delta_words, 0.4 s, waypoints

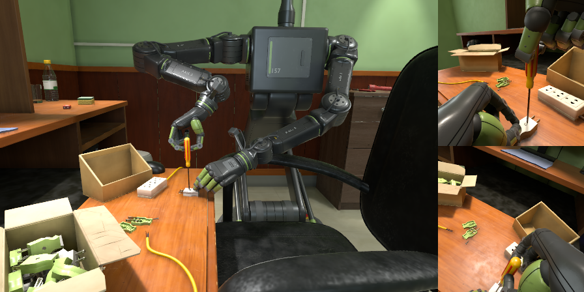R -92 210 760, 5 94 -34, -99 -1 -17, 6, tips 17 29 107, 19 56 108, 7 44 64, -11 42 57, -22 41 52. L -58 314 749, -67 73 12, 48 31 82, 0, tips 18 -38 120, 19 -49 124, 6 -45 63, -10 -43 56, -22 -42 51. Camera 342, 0 24 97, 100 -1 0

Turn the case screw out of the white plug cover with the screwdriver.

R right 3 up 5 near 2 tipaway 0 close 6t499502498i501494496m500501500r500501499l501501500 L right 1 down 2 tipaway 0t498502500i500503499m500501501r500500500l500500500
